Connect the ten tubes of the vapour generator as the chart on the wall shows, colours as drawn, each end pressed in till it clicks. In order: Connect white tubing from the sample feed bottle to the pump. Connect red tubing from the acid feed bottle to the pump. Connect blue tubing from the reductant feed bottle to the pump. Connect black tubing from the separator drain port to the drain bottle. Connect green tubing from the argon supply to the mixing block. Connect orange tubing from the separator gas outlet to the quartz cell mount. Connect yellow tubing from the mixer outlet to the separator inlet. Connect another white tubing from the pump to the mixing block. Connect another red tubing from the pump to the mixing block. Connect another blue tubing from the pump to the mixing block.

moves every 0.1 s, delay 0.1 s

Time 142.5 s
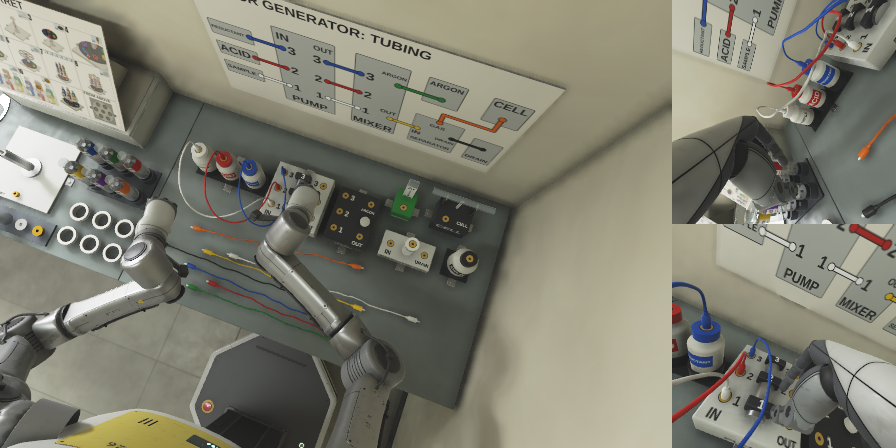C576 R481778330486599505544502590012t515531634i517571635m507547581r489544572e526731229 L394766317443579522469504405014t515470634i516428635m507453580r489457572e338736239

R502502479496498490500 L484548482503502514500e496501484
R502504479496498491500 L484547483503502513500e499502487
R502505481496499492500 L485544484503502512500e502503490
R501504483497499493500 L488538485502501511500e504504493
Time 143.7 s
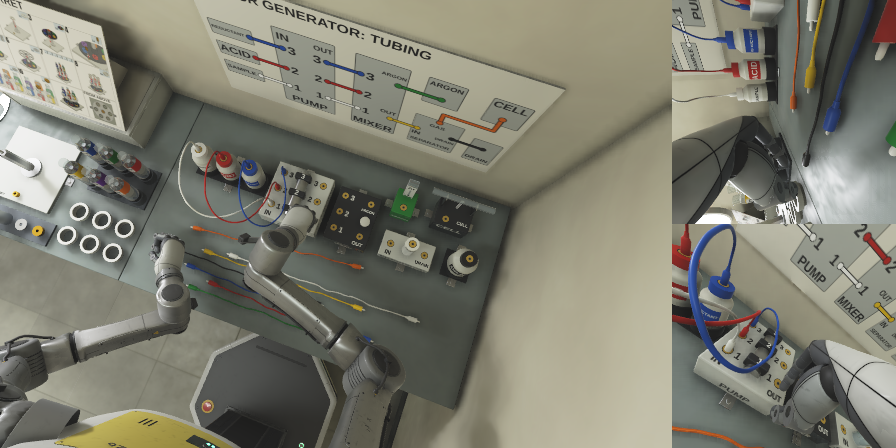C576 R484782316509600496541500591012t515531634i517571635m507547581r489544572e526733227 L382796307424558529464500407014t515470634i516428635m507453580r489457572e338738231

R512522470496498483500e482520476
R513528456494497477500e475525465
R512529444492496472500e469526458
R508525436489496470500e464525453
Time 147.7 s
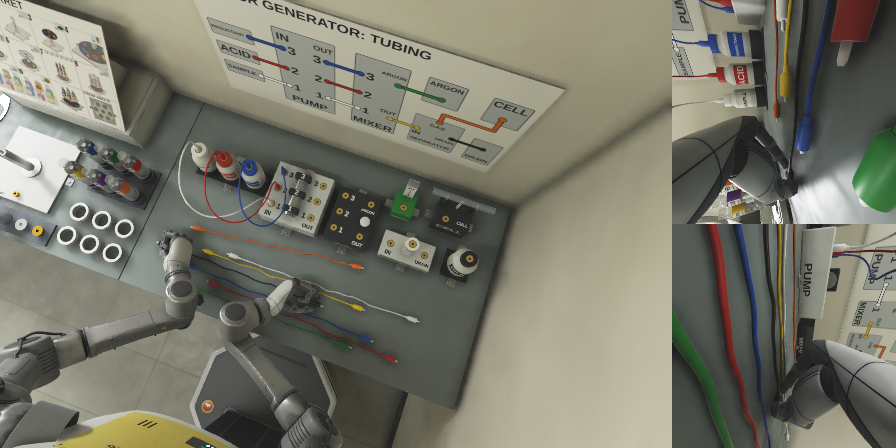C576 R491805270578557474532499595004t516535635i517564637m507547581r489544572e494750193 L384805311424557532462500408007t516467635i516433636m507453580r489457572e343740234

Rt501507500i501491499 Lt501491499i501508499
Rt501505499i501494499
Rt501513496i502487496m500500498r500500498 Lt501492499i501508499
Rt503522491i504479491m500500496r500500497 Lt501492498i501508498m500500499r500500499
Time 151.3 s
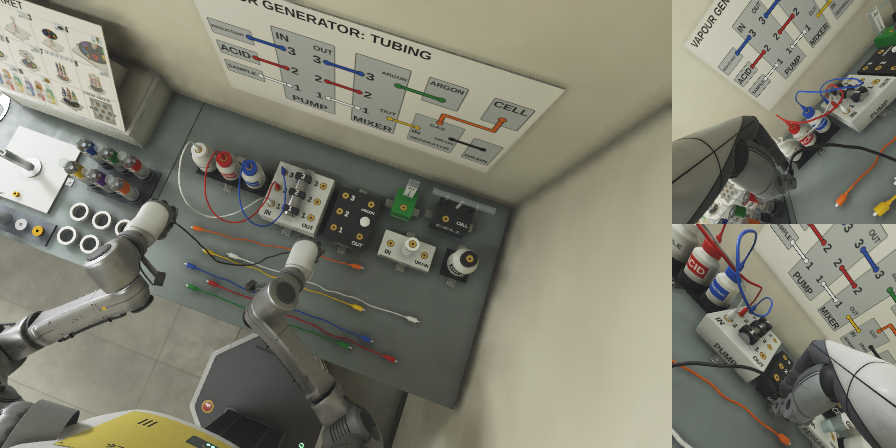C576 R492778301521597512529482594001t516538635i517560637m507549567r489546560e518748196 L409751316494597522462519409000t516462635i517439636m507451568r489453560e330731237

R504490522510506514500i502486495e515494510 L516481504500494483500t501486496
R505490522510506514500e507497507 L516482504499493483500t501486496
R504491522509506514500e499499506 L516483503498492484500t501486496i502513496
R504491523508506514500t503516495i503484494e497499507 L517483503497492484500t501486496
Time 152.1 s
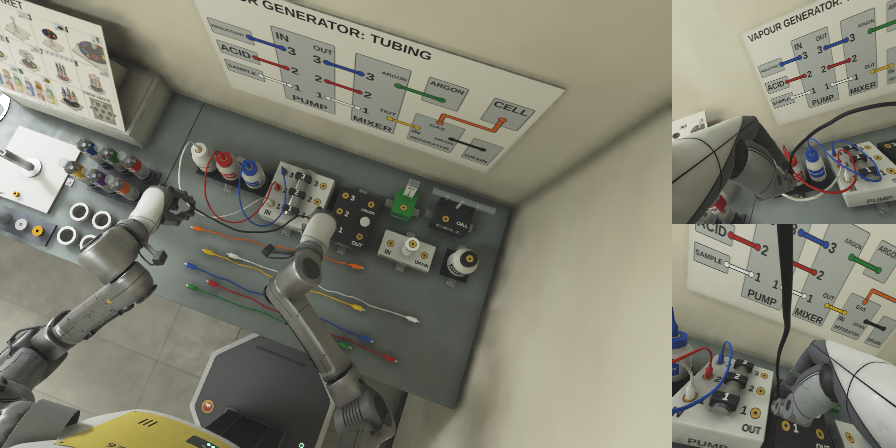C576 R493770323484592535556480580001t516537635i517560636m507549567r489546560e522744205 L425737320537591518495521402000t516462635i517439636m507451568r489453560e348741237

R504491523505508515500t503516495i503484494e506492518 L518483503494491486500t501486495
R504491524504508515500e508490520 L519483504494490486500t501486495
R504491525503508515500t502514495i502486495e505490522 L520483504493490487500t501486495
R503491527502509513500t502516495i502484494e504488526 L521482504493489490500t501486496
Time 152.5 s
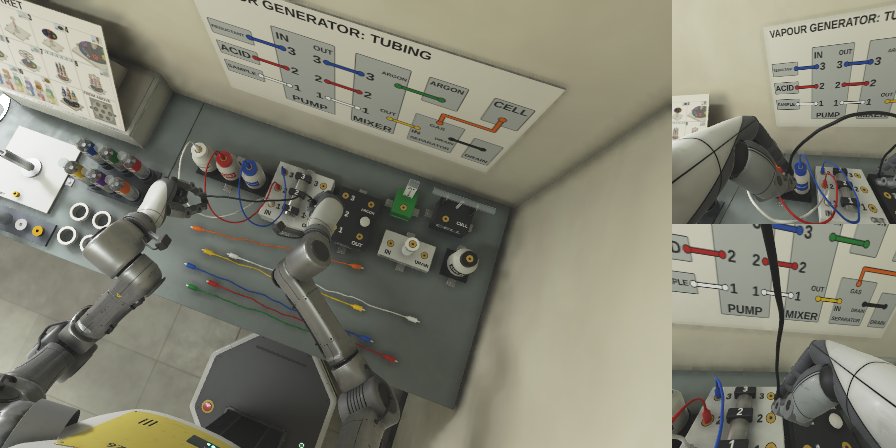C576 R494766334468585542569490571001t516537635i517560636m507549567r489546560e525740213 L434729323553583516513511401000t516462635i517439636m507451568r489453560e362746240

R502489529500510509500t503519494i503481493e505482534 L522481504494488494500t501486496
R502489528498510505500t503521493i504479492e506478538 L522481504495489498500t502484495i503516494
R502490524497509502500t503524491i504477490e504479535 L520484504496491500500t502481494i503518493
R501492517498507500500t504525490i504474488e502483527 L515487502497493501500t502479493i504520492
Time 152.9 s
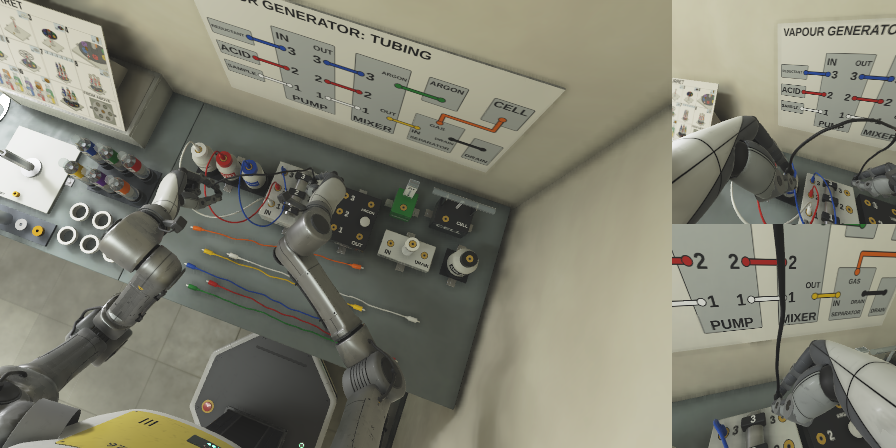C576 R495762347467583546579498561000t516538635i522560637m507549567r489546560e527732228 L443722325555582518529502404000t516462635i517439636m507451568r489453560e380746250

R500495507499503500500t504526490i501473487 L507493499t502479493
R500497500t503521493i501478491 L501497498500499500500t501486496i502513495
Rt503514496i502486495 Lt501487496
Rt503513496 Lt502487496i499514495
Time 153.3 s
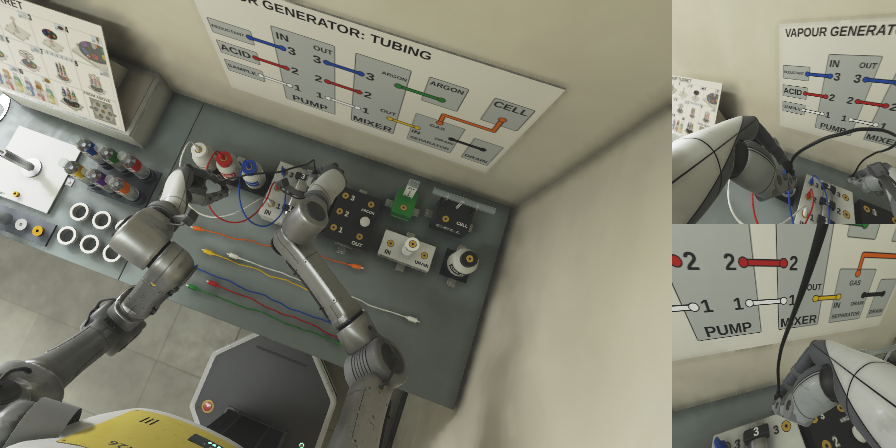C576 R495761349468583546581499559001t516538635i518560637m507549567r489546560e527730231 L445720325554582519533501405000t516462635i519439636m507451568r489453560e383746252

hold
Ri502486495 Li501514495
R500500500 L500500500
L500500500
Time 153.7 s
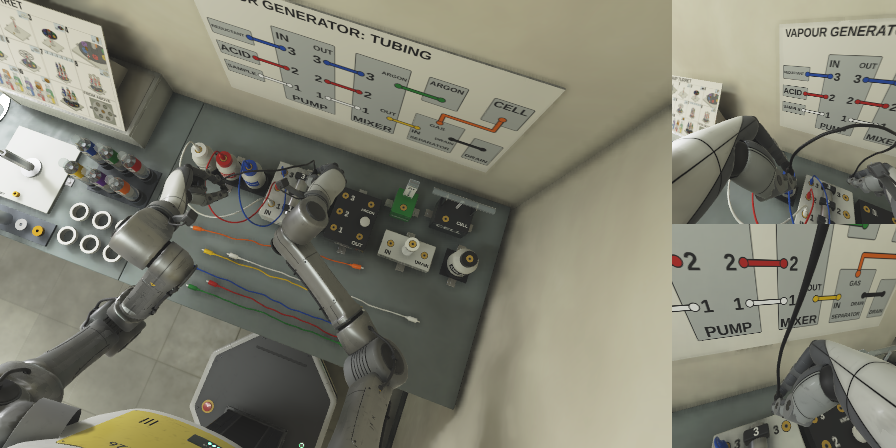C576 R495762349468583546581499559001t516537635i517560636m507549567r489546560e527730231 L445720326554582519533501405000t516462635i517439636m507452568r489453560e383746252

R500499499
hold
hold
hold
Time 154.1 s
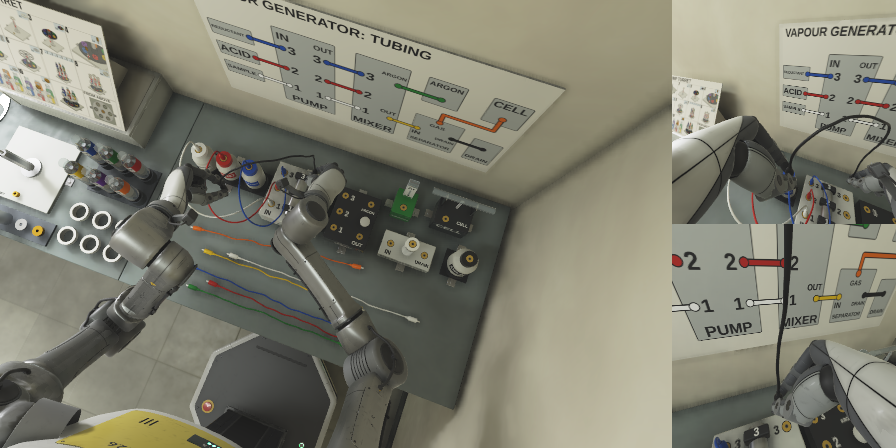C576 R495762350468583546581499559001t516537635i517560636m507549567r489546560e527730231 L445720326554582519533501405000t516462635i517439636m507452568r489453560e383746252

B500500495
B500500484
B501501469
B501501455
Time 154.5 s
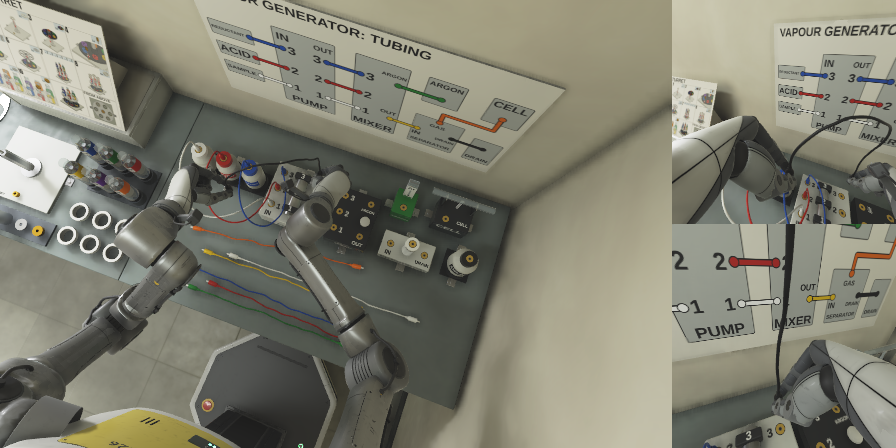C576 R503762347470583547584499555001t516537635i517560636m507549567r489546560e529730227 L451720325555582516528501404000t516462635i517439636m507452568r489453560e387746255

B501501444
B501501436
B501501430
B501501427
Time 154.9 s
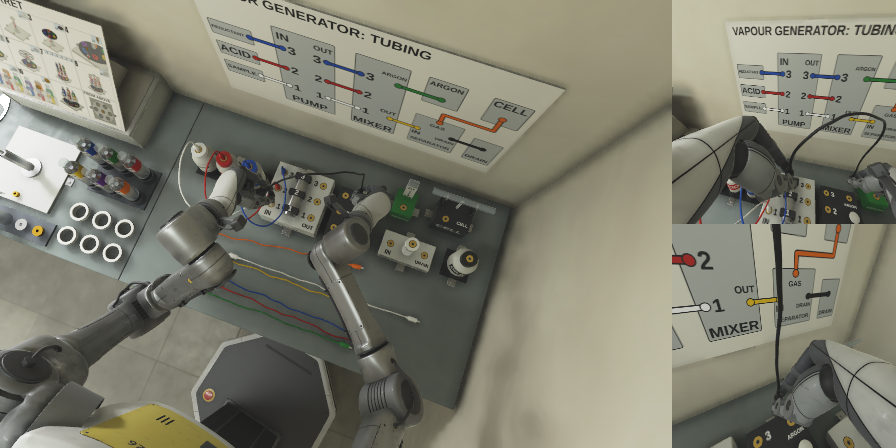C576 R533762332480583552592499538001t516537635i517560636m507549567r489546560e536730209 L479721321557582506509501400000t516462635i517439636m507452568r489453560e401746263

B501501428
B501501432
B501501440
B501501450
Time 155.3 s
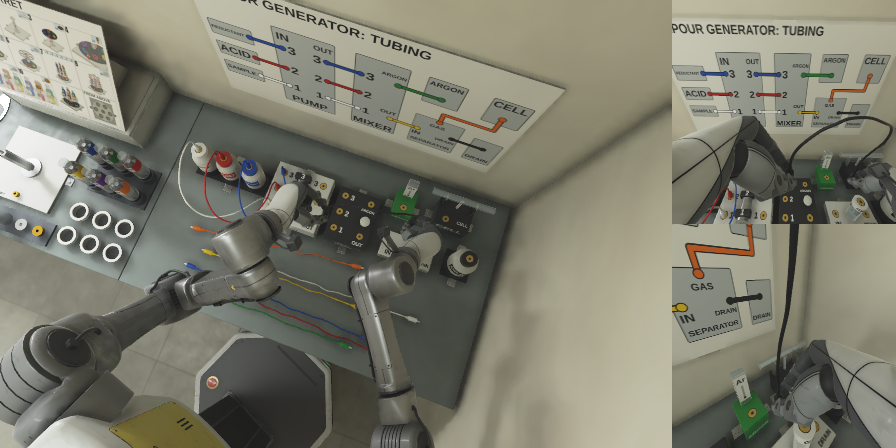C576 R561762309490583555598499519001t516537635i517560636m507549567r489546560e540730189 L506720309557582494489501401000t516462635i517439636m507452568r489453560e419746269

B501501462
B501500477
B500500491
Rt503515495i502485495
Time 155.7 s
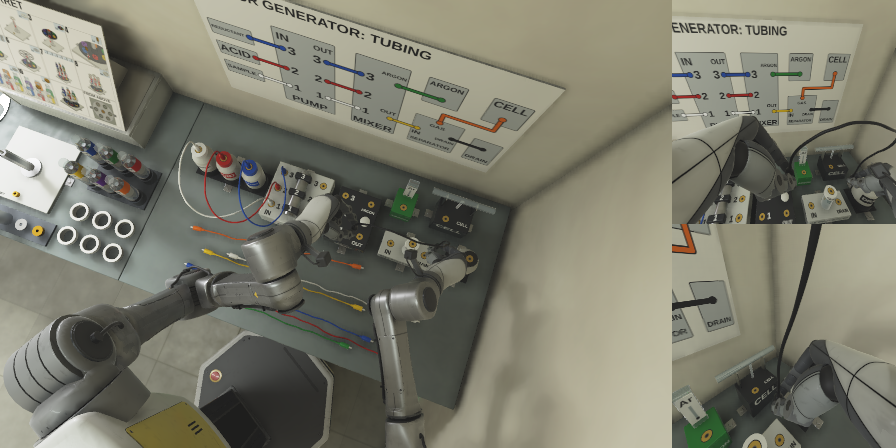C576 R571762300495583556599499511001t516537635i517560636m507549567r489546560e540730181 L516721304556582490481501402000t516462635i517439636m507452568r489453560e426746271

Rt503514495i502486495
Rt503514496
hold
hold
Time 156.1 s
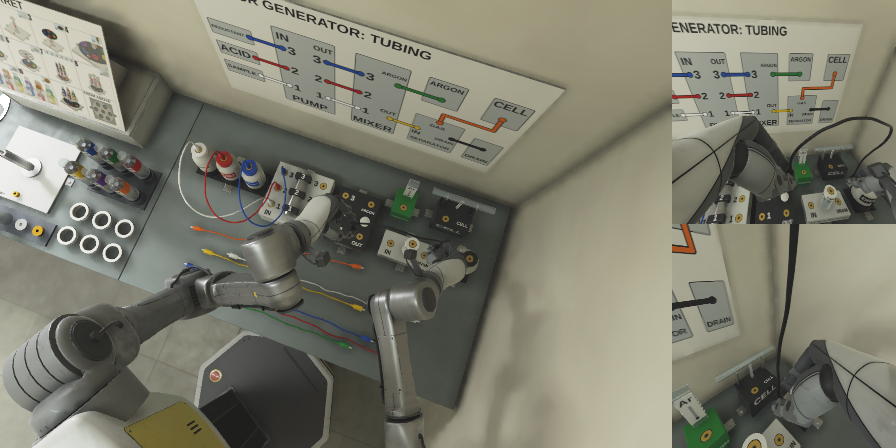C576 R571762300495583555599499511001t516537635i517560636m507549567r489546560e540730181 L515720304556582490481501402000t516462635i517439636m507452568r489453560e425746271

hold
R499508499 L499512499
R498517500 L498526499
R498523500 L498535499
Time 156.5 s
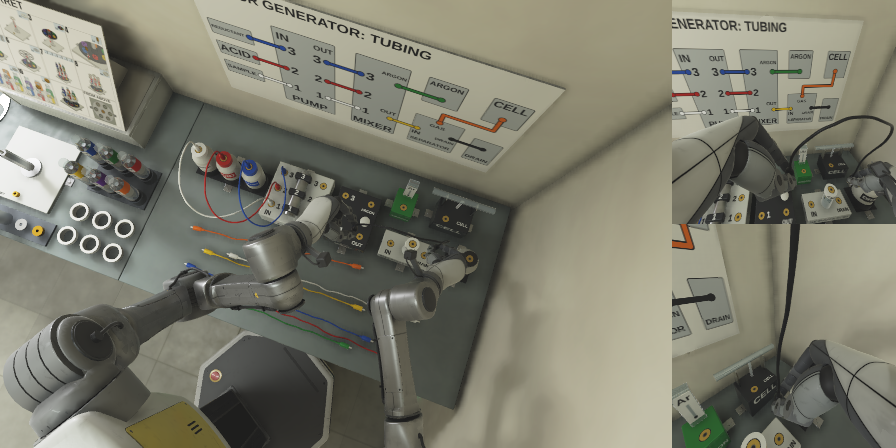C576 R571766300495583555599499511001t516537635i517560636m507549567r489546560e538731181 L515726304556582490481501402000t516462635i517439636m507452568r489453560e421747268

R498526500 L498538499e474506485
R498530500 L498536499e477504487
R499530500500499500500 L498530499t502484495i503516494e482503489
R499529499t503515495i502485495 L499523499500499500500t502486496i502514495e488502492
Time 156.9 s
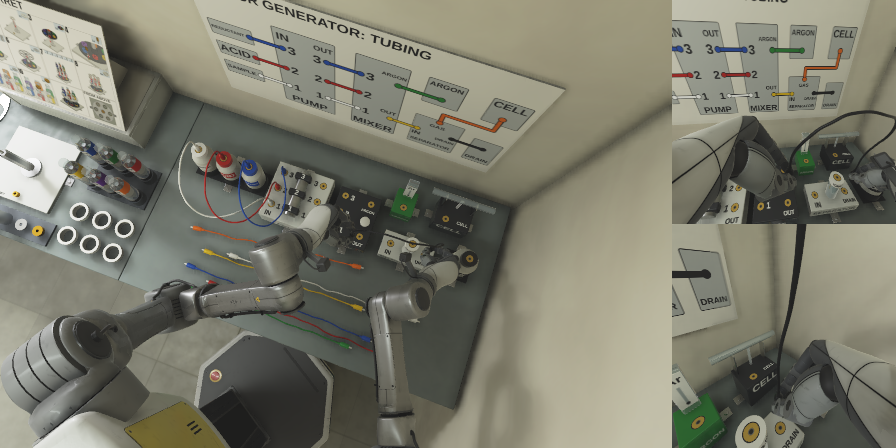C576 R570778301494583555599499512001t516537635i517560636m507549567r489546560e535733182 L515741304556582490481501402000t516462635i517439636m507452568r489453560e411749262

R499526499t504518494i503483494 L499517499
R499522499t504520493i504480492 L499512499
R500518499t503517494i503482493 L499509498
R499510499t503513496i501486495 L499505498
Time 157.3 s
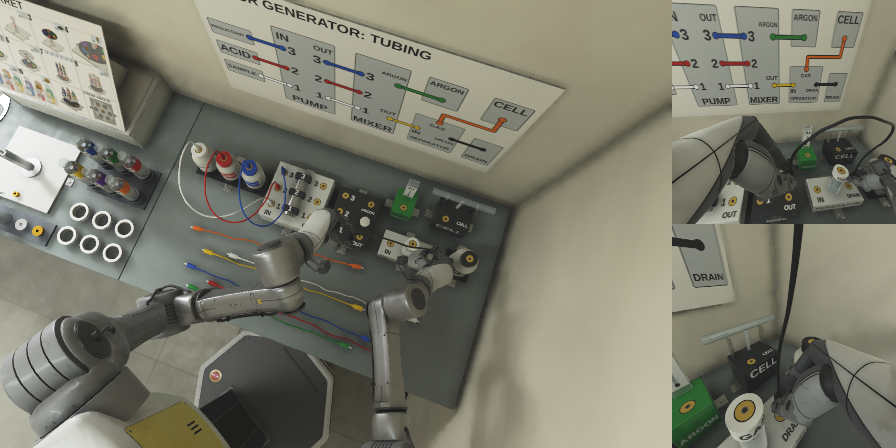C576 R570789301494583555599499512000t516538635i520560637m507549567r489546560e531734184 L515748304556582490482501402000t516462635i517439636m507452568r489453560e408750259

Rt503513496
Rt504514496 L500499499
Rt503514496
hold
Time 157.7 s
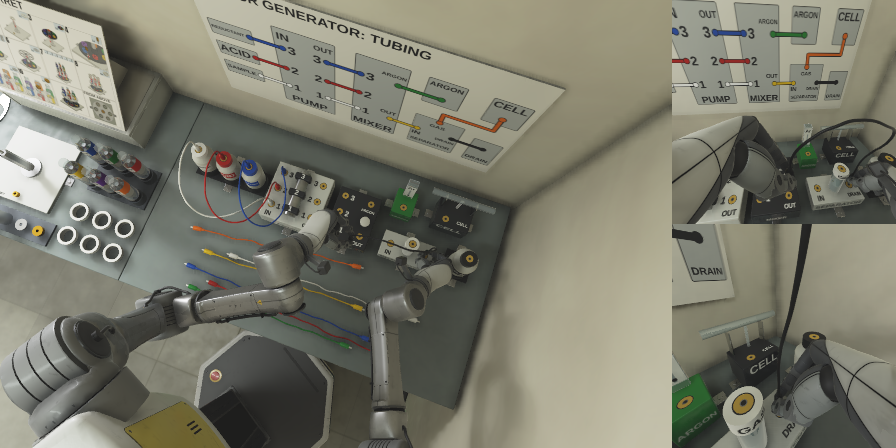C576 R570790301494583555599499512001t516538635i517560636m507549567r489546560e531734184 L515748304556582490482501402000t516462635i517439636m507452568r489453560e408750259

hold
R500498498 L499498498
hold
R499498498
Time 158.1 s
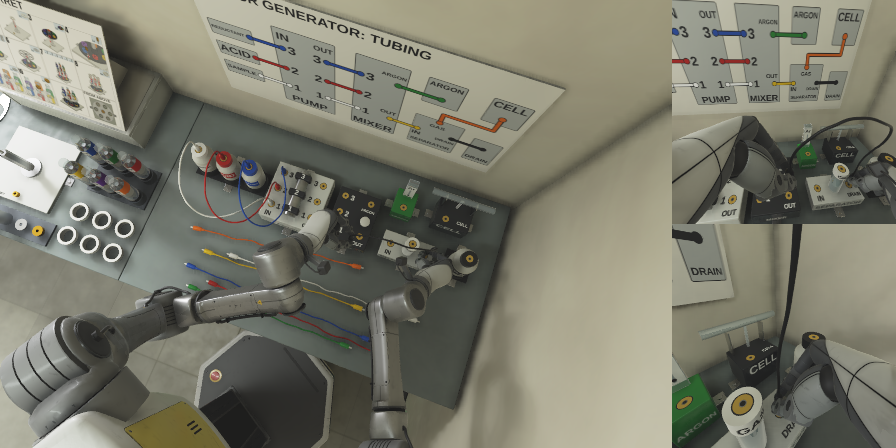C576 R570789301494583555599499512001t516537635i517560636m507549567r489546560e531734184 L515748304556582490482501402000t516462635i517439636m507452568r489453560e408750259

hold
hold
hold
R499501498501500500500
R499503498
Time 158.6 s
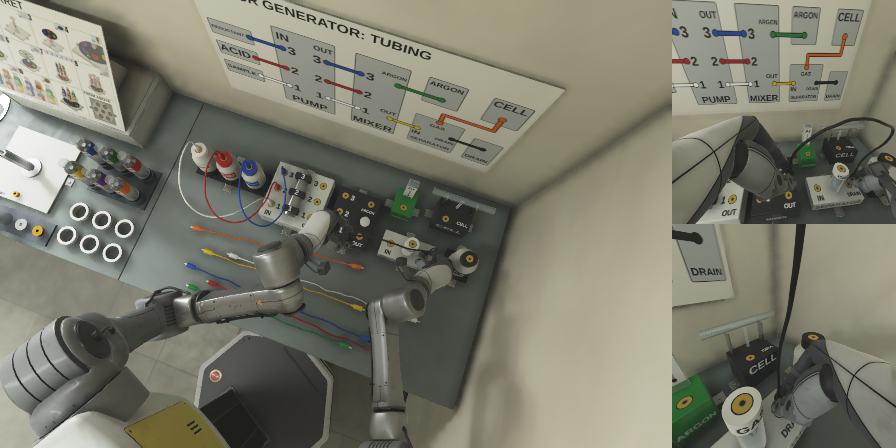C576 R570790300494583556599499512001t516537635i517560636m507549567r489546560e531734183 L515748304556582490482501402000t516462635i517439636m507452568r489453560e408750259

R499504498e502499501
R499503499
R500503498
R500502499
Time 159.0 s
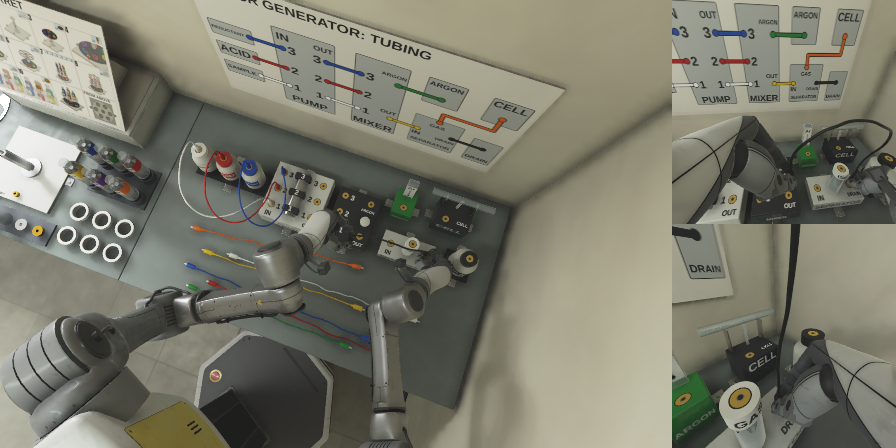C576 R570791300494583556599499512001t516538635i517560636m507549567r489546560e531734183 L515748304556582490482501402000t516462635i517439636m507452568r489453560e408750259

R500503499
R499504499t504516495i503484494
R499504499t504519494i503481493 L500499499
R500504499t504521493i504479492
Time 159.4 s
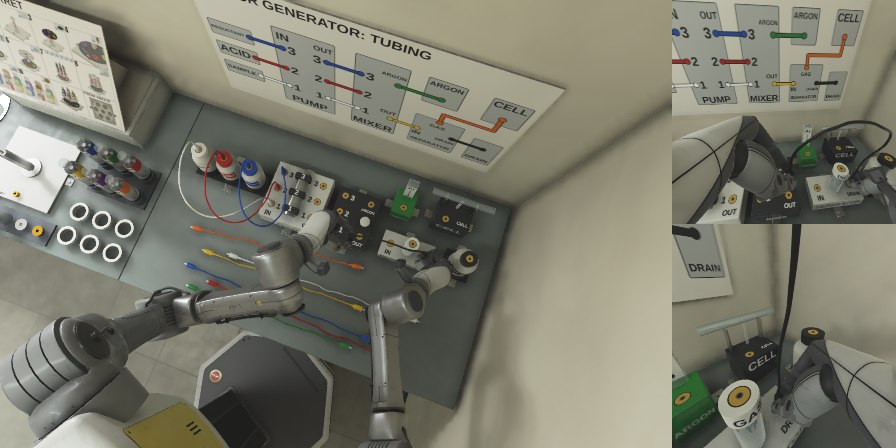C576 R570792300494583556599499512000t516538635i517560636m507549567r489546560e531734184 L514748304556582490482501402000t516462635i517439636m507452568r489453560e408750259

Rt504523491i504477490
Rt505524490i504473488
Rt505525490i499472486
Ri501472487
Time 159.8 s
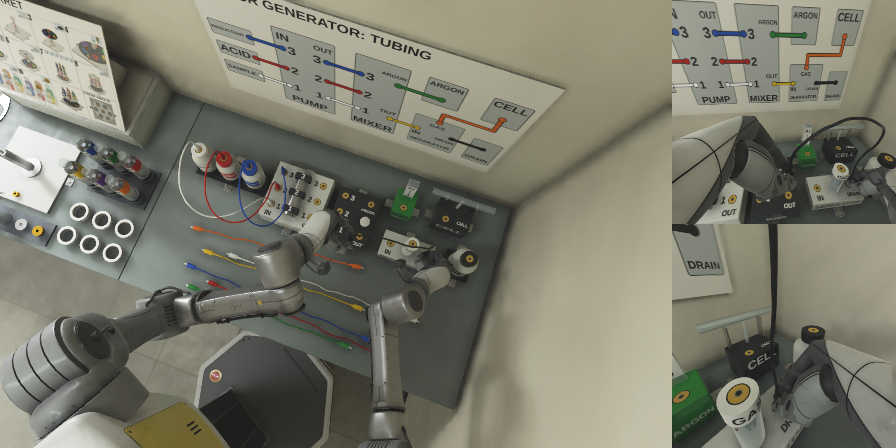C576 R570793300494583556599499512000t517539634i518560637m507549567r489546560e531734184 L515748304556582490482501402000t516462635i517439636m507452568r489453560e408750259

Ri504473488
hold
hold
hold
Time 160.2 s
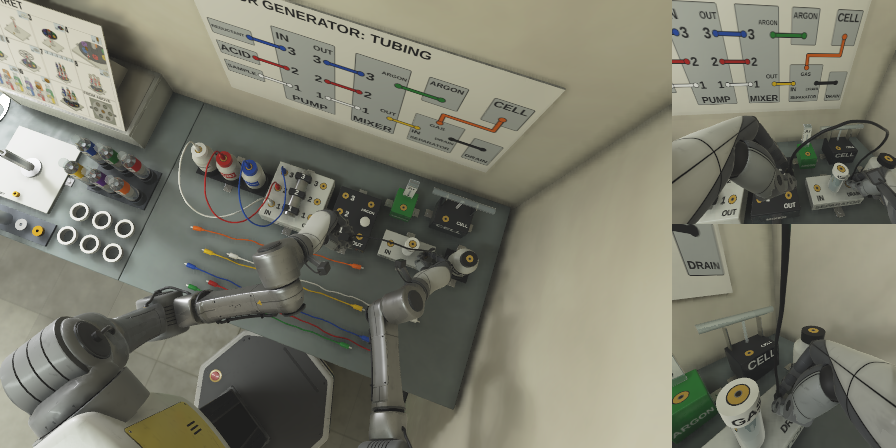C576 R570793300494583556599499512000t517538634i518560637m507549567r489546560e531734184 L515748304556582490482501402000t516462635i517439636m507452568r489453560e408750259

hold
hold
R499501499t507533485i506466482
R500502499t507535483i506464480
R500503499t507536483
